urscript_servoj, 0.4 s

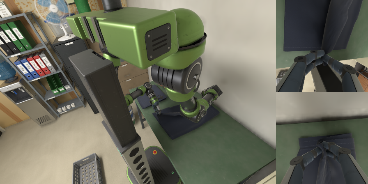R joints -8 20 60 40 -58 90, 642 -91 66, 25 -3 -97, -22 -98 -2, 1, tips 0 -6 143, 12 7 148, -12 16 144. L joints 10 -27 109 60 -103 74, 250 102 104, -6 -39 -92, -15 -90 40, 0, tips 0 9 143, 12 -2 145, -12 -4 144. Torso joints 773. Base. Camera -188 -452 935, 36 69 -63, 79 -58 -18
servoj([-0.1377, 0.3477, 1.0546, 0.7047, -1.0139, 1.5746]) # right
rq_move(253) # right
set_thumb([0.000, -0.006, 0.143]) # right
set_index([0.012, 0.007, 0.148]) # right
set_middle([-0.012, 0.016, 0.144]) # right
servoj([0.1688, -0.4753, 1.9106, 1.0510, -1.8005, 1.2861]) # left
rq_move(255) # left
set_thumb([0.000, 0.009, 0.143]) # left
set_index([0.012, -0.002, 0.145]) # left
set_middle([-0.012, -0.004, 0.144]) # left
set_torso([0.773])
set_base([0.000, 0.000, 0.0000])

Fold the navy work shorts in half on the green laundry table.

servoj([-0.1879, 0.4042, 0.9192, 0.6710, -0.9171, 1.5761]) # right
rq_move(255) # right
set_thumb([0.000, 0.015, 0.131]) # right
set_index([0.012, -0.017, 0.135]) # right
set_middle([-0.012, 0.006, 0.139]) # right
servoj([0.2695, -0.4083, 1.7798, 0.9667, -1.8441, 1.1825]) # left
set_thumb([0.000, -0.011, 0.132]) # left
set_index([0.012, 0.015, 0.135]) # left
set_middle([-0.012, 0.009, 0.137]) # left
set_base([0.000, 0.000, -0.0001])
